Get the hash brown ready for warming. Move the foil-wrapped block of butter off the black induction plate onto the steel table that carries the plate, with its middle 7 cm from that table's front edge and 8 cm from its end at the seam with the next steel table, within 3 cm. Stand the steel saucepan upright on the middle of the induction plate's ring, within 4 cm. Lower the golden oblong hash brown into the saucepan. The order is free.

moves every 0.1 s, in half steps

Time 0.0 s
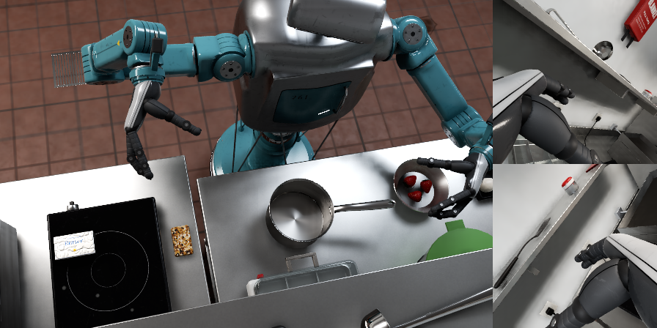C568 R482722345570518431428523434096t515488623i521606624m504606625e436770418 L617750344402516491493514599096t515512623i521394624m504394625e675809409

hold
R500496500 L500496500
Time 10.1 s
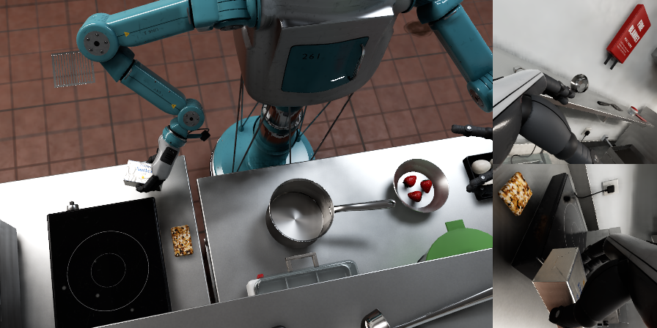C568 R461834374442581497486486402057t516510624i521581625m504583625e435758429 L617709344402516491493514599096t515512623i521394624m504394625e672765414

R559542562500516500500e533610546
R538566539
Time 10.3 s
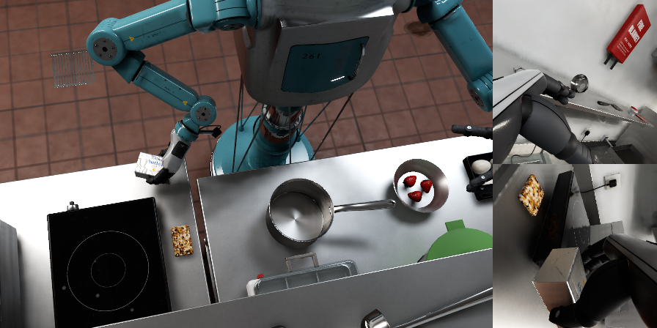C568 R467839380442581500481486403057t516510624i521581625m504583625e439770434 L617709344402516491493514599096t515512623i521394624m504394625e672765414

R518580519502504502500
R505578507
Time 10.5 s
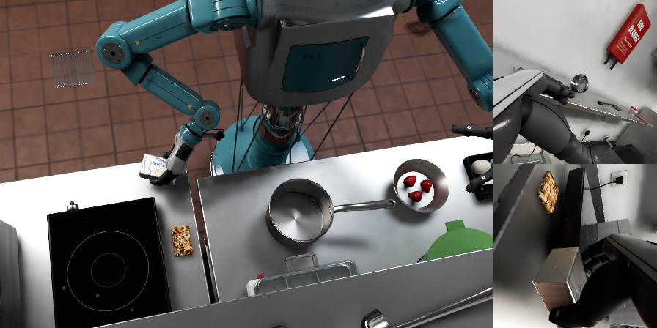C568 R468848382441581501480486403057t516510624i521581625m504583625e443778437 L616709344402516491493514599096t515512623i521394624m504394625e672765414

R502564502500500500500
R500544500
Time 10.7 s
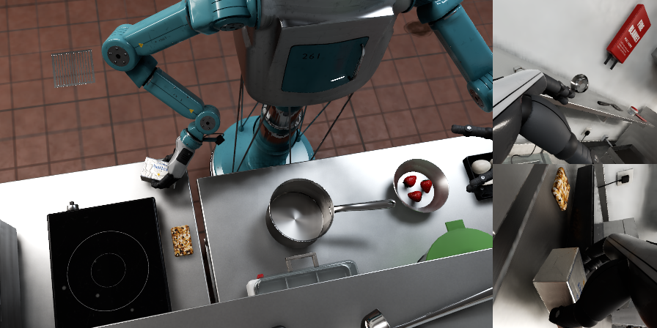C568 R468854382441581501480486403057t516510624i521581625m504583625e445783439 L616709344402516491493514599096t515512623i521394624m504394625e672765414

R500526500
R500512500
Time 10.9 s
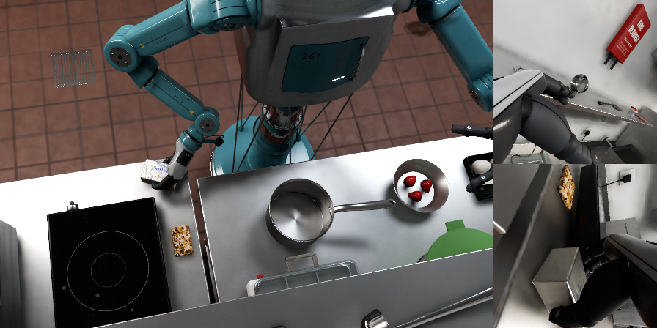C568 R468857382441581501480486403057t516510624i521581625m504583625e447785439 L617709344402516491493514599096t515512623i521394624m504394625e672765414

hold
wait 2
Rt500513499i500491499m500497499
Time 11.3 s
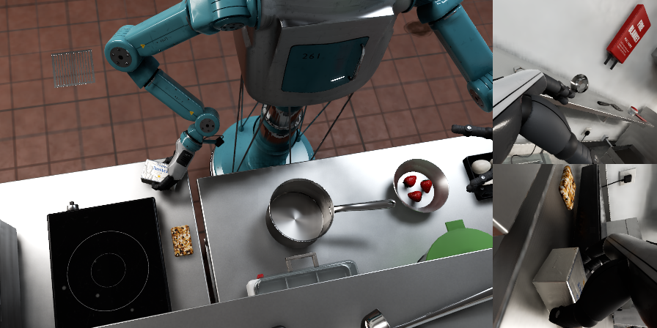C568 R468857382441581501480486403057t516510624i521581625m504583625e447785440 L617709344402516491493514599096t515512623i521394624m504394625e672765414

R500500500t499500500i500499500m500499500
Rt500499500i500501500m500501500
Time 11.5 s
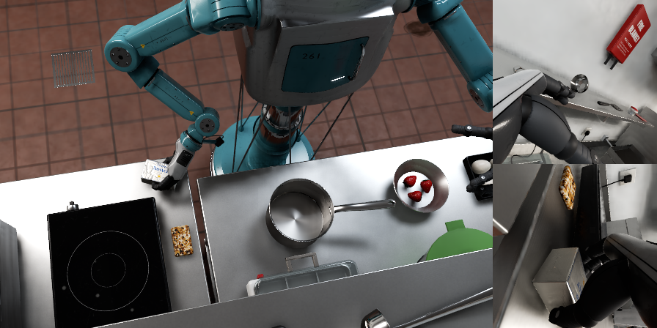C568 R468857382441581501480486403058t516509624i521581625m504583625e447785440 L617709344402516491493514599096t515512623i521394624m504394625e672765414

Rt500499500i500502500m500502500
Rt500499500i500502500m500503500
Rt500498500i500503500m500503500
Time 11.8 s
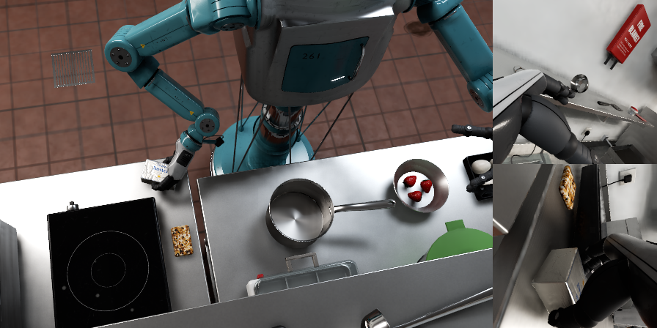C568 R468857382441581501480486403062t515507624i521583625m504585625e447785440 L617709344402516491493514599096t515512623i521394624m504394625e672765414

Rt500492500i500509500m500508500
Rt500494500m500506500
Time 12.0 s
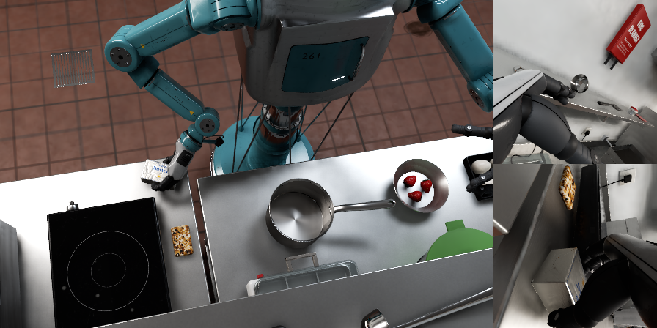C568 R468857382441581501480486403068t515504624i521586625m504588625e447785440 L617709344402516491493514599096t515512623i521394624m504394625e672765414

Rt500496500
hold
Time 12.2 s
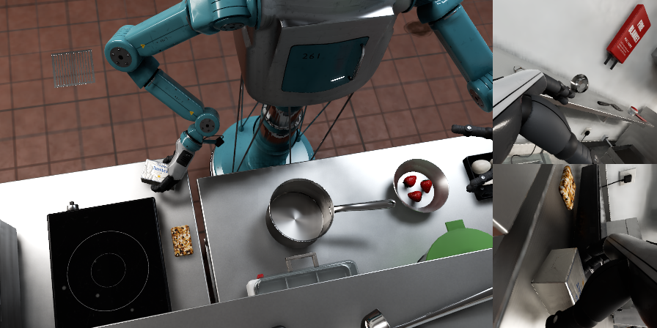C568 R468857382441581501480486403076t515501624i521592625m504592625e447785440 L617709344402516491493514599096t515512623i521394624m504394625e672765414

R500488500t500501500
R500470500t500501500
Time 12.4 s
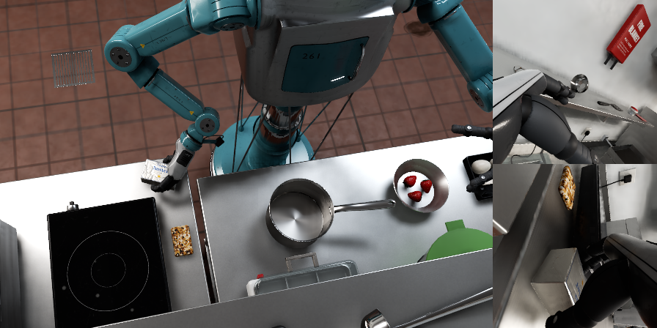C568 R468856382441581501480486403076t515501624i521592625m504592625e446784439 L617709344402516491493514599096t515512623i521394624m504394625e672765414

R500448500
R500432500e474460483
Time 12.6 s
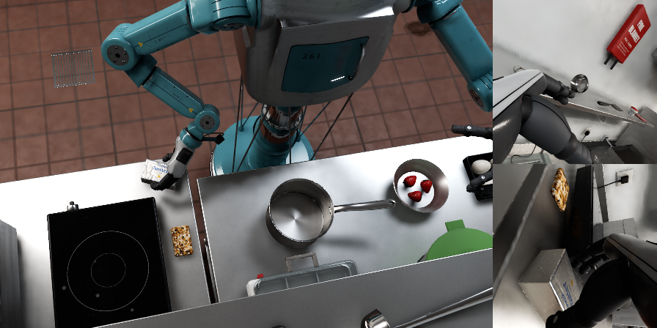C568 R468851382441581501480486403076t515501624i521592625m504592625e445781439 L617709344402516491493514599096t515512623i521394624m504394625e672765414

R500434500
R500448500
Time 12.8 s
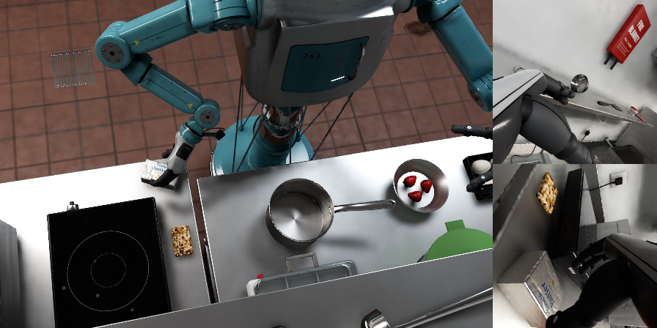C568 R468843382442581500480486403076t515501624i521592625m504592625e442777437 L617709344402516491493514599096t515512623i521394624m504394625e672765414

R500468500
hold
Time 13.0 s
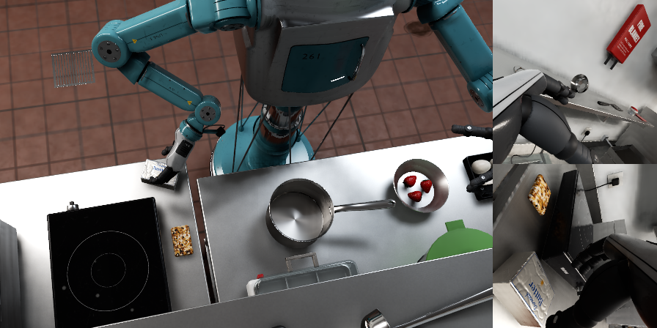C568 R468840382442581501480486403076t515501624i521592625m504592625e441775436 L617709344402516491493514599096t515512623i521394624m504394625e672765414

hold
hold
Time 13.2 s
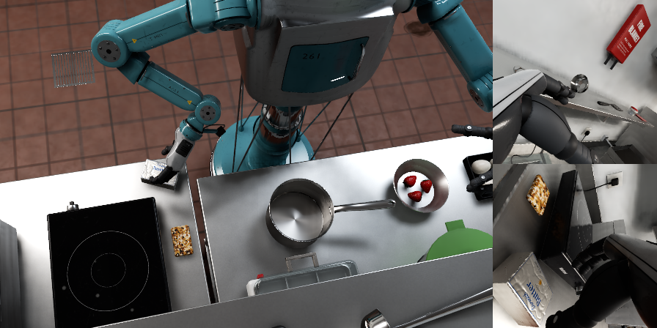C568 R468839382441581501480486403076t515501624i521592625m504592625e441775436 L617709344402516491493514599096t515512623i521394624m504394625e672765414

R504502481501496494500t500495500i500506500m500506500
R510504457504490487500t500489499i500510500m500512500
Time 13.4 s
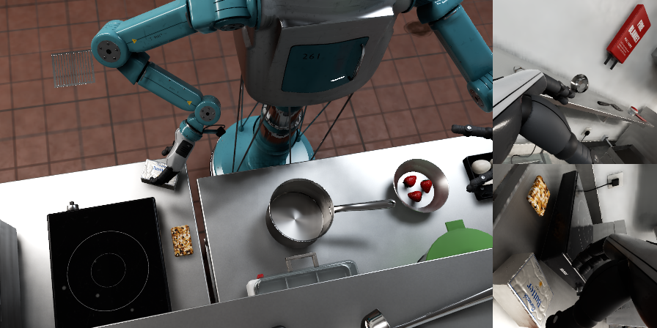C568 R469840381443582500481487403078t515500624i521593625m504593625e441774435 L617709344402516491493514599096t515512623i521394624m504394625e672765414

R515506432506482480500t500488498i500509499m500513500
R520508417507476474500i500506499m500509500
